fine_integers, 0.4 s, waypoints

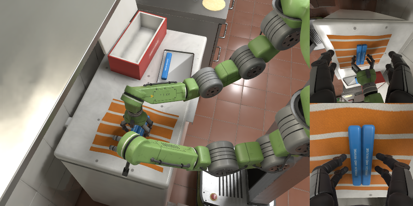R 588 41 33, 0 0 -100, -99 17 0, 70, tips 18 -43 146, 18 43 147, -18 43 146, -18 -43 147. L 575 195 167, 15 -37 -92, 97 -13 21, 126, tips 18 74 147, 18 -74 147, -18 -74 147, -18 74 147. Base. Camera 434 590 1108, 7 -54 -84, -99 -12 -1
58756,4092,3322,-20176,24017,-8,6999,1843,-4265,14617,1842,4334,14656,-1842,4281,14648,-1842,-4311,14656,57513,19504,16722,20975,17666,-1735,12610,1842,7401,14657,1842,-7407,14654,-1842,-7407,14654,-1842,7408,14654,0,0,0

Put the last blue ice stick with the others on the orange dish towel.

57640,-734,9506,-20192,24041,-2,4870,1843,-3400,14617,1842,3263,14607,-1842,3193,14600,-1842,-3239,14606,57501,19515,16728,20982,17669,-1723,12610,1842,7401,14657,1842,-7408,14653,-1842,-7408,14653,-1842,7409,14653,-8,-3,-2
